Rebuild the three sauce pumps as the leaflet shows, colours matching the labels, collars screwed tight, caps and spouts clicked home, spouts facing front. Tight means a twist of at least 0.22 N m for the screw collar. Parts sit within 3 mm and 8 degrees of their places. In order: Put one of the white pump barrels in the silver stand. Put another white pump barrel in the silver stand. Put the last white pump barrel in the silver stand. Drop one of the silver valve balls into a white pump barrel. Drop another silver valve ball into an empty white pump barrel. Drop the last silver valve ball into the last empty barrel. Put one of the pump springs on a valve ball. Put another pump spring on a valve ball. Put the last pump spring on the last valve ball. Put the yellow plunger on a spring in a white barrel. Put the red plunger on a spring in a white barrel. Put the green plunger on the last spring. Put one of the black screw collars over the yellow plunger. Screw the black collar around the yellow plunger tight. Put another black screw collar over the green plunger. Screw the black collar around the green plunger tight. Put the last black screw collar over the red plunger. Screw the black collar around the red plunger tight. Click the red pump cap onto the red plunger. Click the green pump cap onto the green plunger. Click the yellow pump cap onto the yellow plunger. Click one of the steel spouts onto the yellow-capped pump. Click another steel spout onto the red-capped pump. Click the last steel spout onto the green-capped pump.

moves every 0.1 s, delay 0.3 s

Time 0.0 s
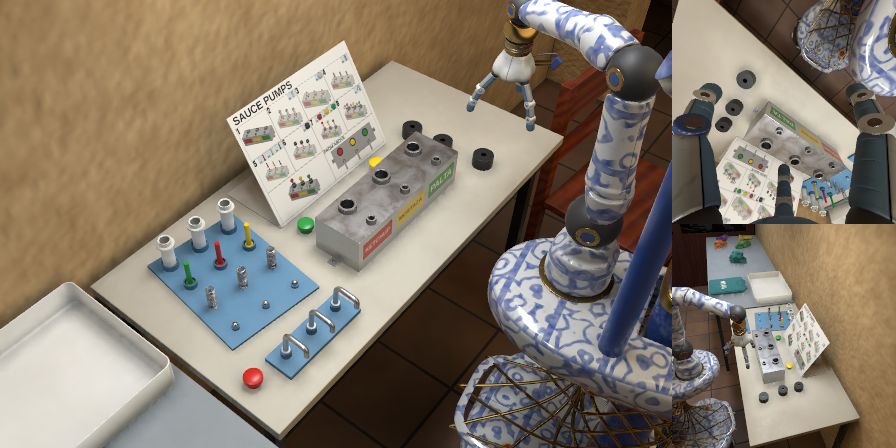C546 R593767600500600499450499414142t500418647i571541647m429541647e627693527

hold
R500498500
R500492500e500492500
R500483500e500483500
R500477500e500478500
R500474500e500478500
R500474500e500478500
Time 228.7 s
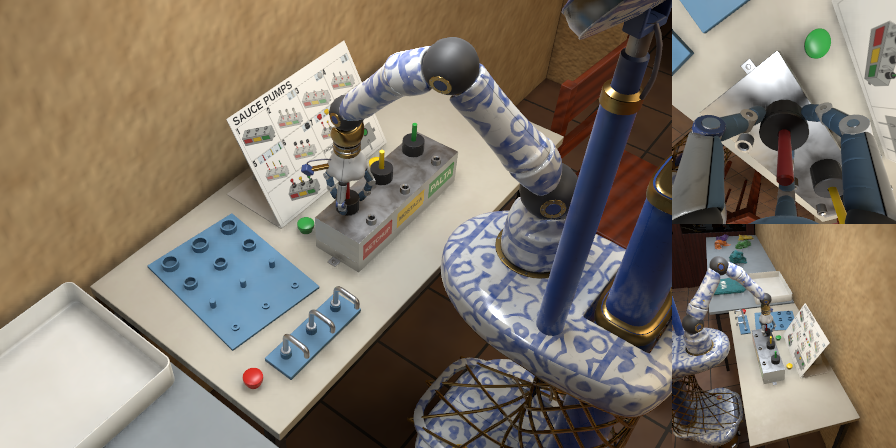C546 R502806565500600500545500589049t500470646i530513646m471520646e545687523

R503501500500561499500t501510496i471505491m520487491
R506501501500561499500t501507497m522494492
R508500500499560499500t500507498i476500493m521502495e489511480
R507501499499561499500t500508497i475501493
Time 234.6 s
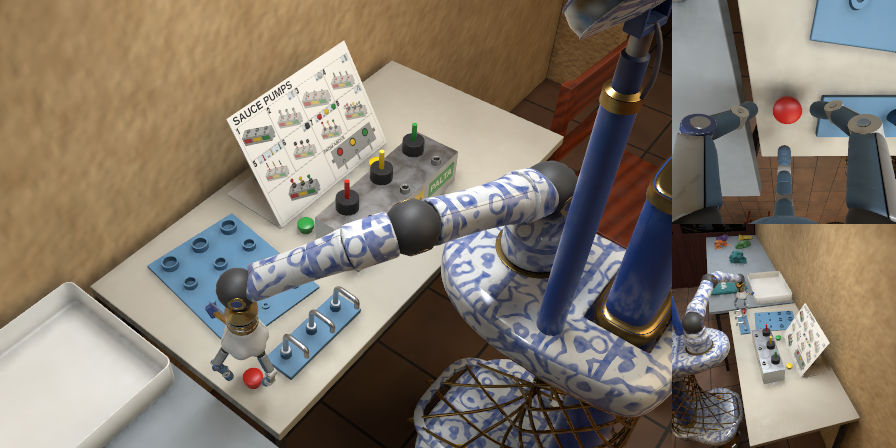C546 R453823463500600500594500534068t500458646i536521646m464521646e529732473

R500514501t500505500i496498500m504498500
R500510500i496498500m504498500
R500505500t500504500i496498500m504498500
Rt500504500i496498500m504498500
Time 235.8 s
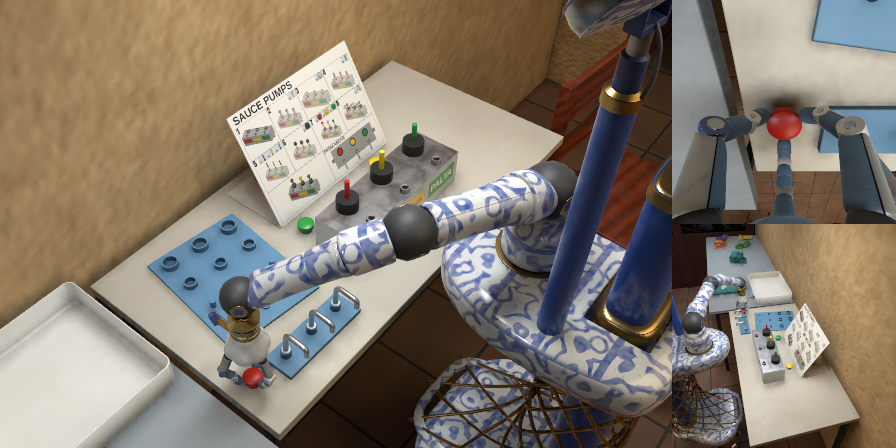C546 R454831464500600499594500534038t500474647i523514647m476514647e528736474

R501498501t500510496i487493494m513493494
R502485503500499500500t500517493i480489490m520489490
R504471507500498500500t500520491i475486486m525486486
R509460517500496500500t500520491m525486486e511467499
R514456527501495500500e515458502
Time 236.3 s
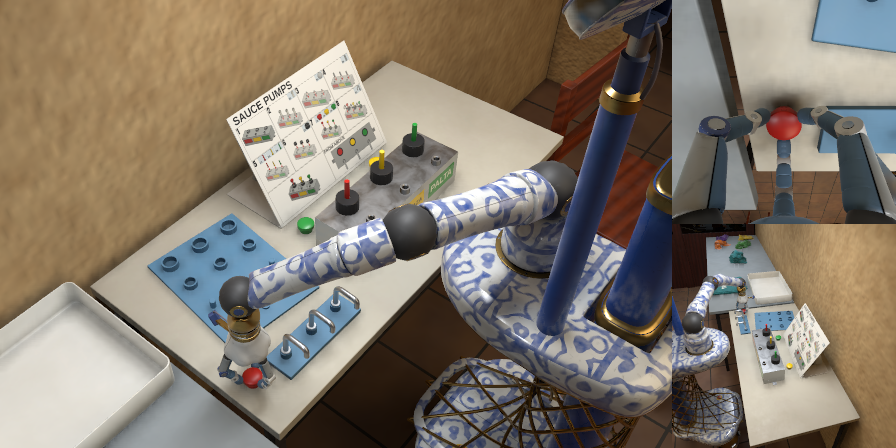C546 R454831465500600499594500534036t500474646i522513646m477513646e529734474

R518456534501495500500e516455507
R520459539500495499500m525485486e516457512
R521463542500494499500
R522466544501494499500
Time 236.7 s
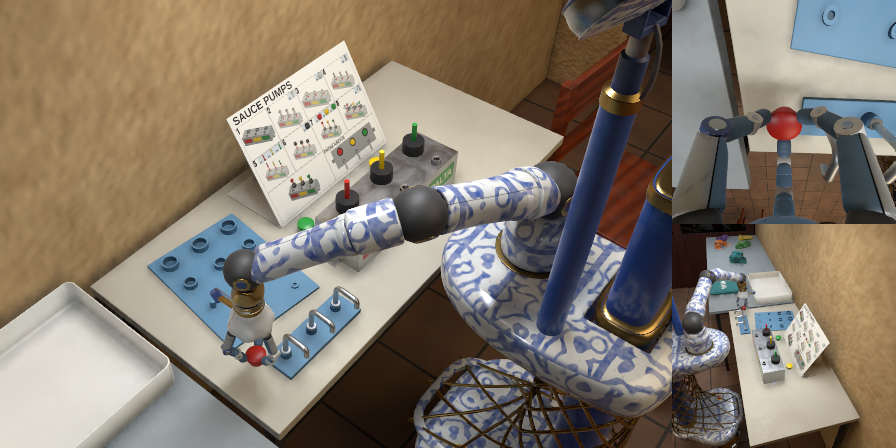C546 R458814473499600500592501539034t500475646i522512646m478513646e534717475

R522469545501495499500
R523470547501495499500
R524472547501495499500
R524473548501494499500
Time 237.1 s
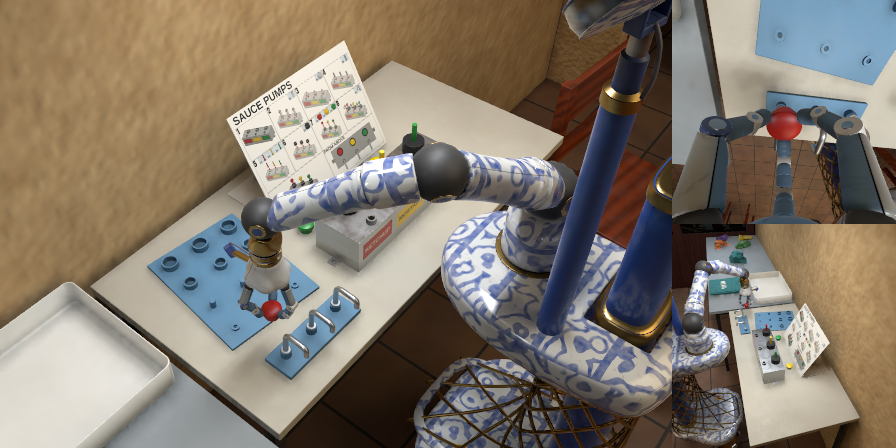C546 R466799490499600499589501546034t500475646i522512646m478513646e541701482

R524474549500494499500
R524475549500495499500
R525477550501495500500
R525479550501495500500
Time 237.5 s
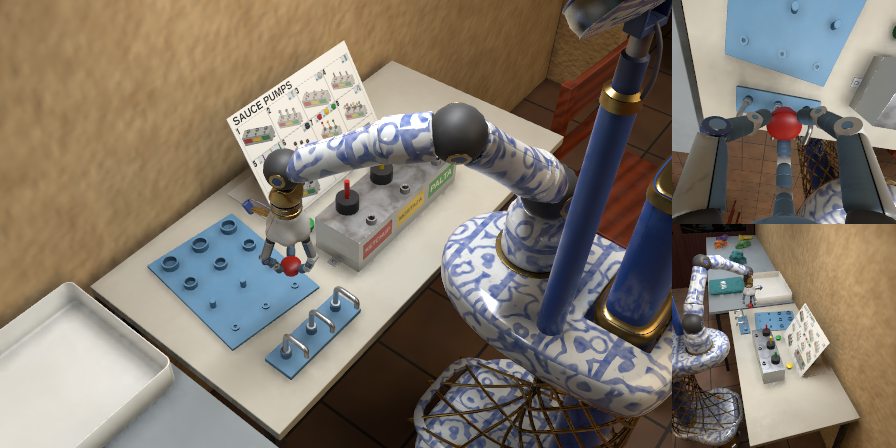C546 R476788509500600500585501553034t500475646i522512646m478513646e549689492

R525480550500495499500
R525482551500495499500
R525484551501494499500e510491518
R526487551501494499500
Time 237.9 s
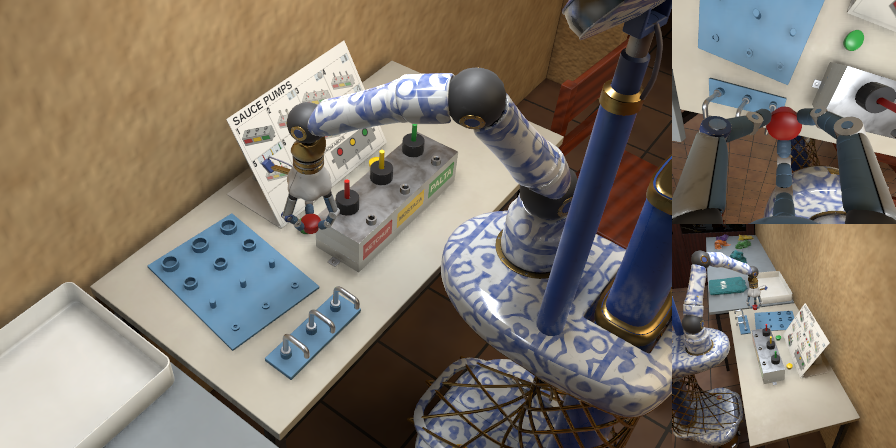C546 R486778530499600499581501559034t500475646i522512646m478513646e555682502

R526493551501495499500
R524500549500496500500
R518509535500497500500
R510515520501498500500
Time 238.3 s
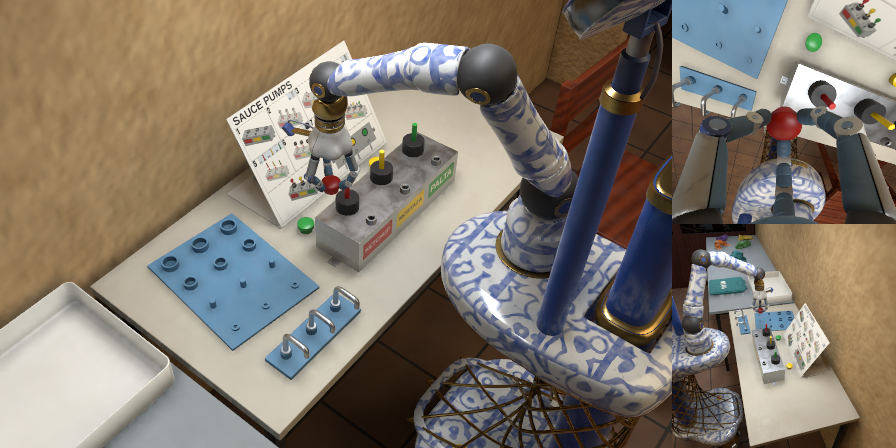C546 R496772551500600499576500566034t500475646i522512646m478513646e559678510

R504511508
hold
R500500500500500500500
hold
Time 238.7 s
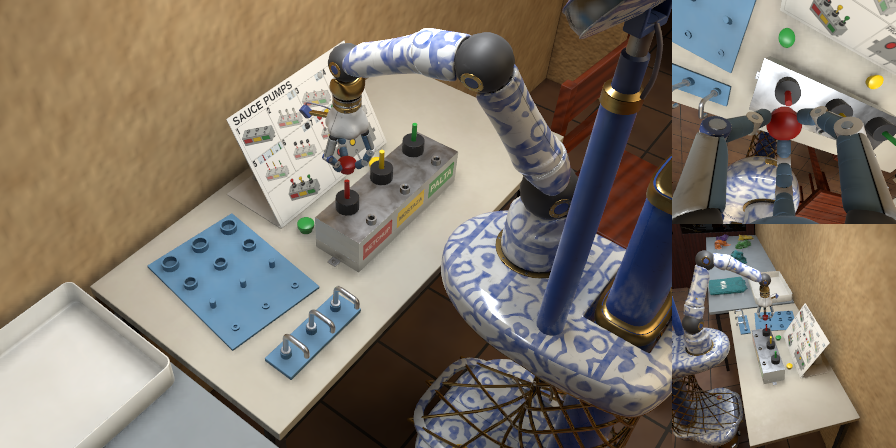C546 R503776564500600500573500568034t500475646i522512646m478513646e557679515

hold
hold
hold
R499509500
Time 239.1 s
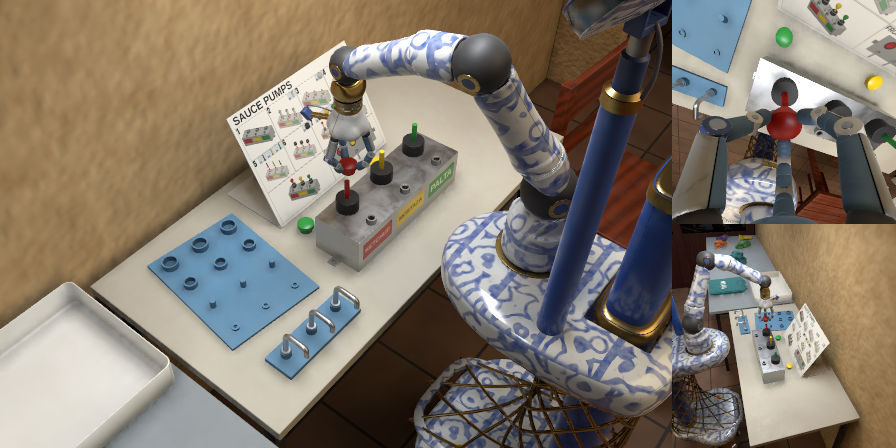C546 R503777565500600500573500569034t500475646i522512646m478513646e557679515

R498518501
R498521501
R500517500
R501514500
R500513500
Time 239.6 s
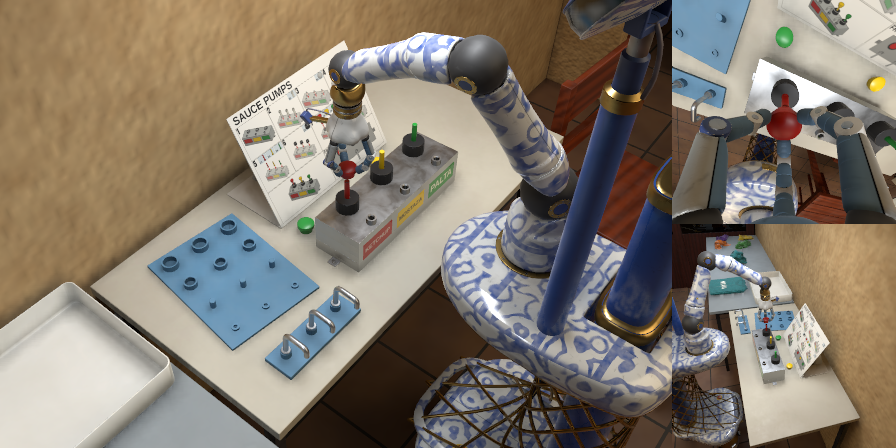C546 R502782565500600500573500569034t500475646i522512646m478513646e554681515

R500512500
R500512500
R500515500
R500518500
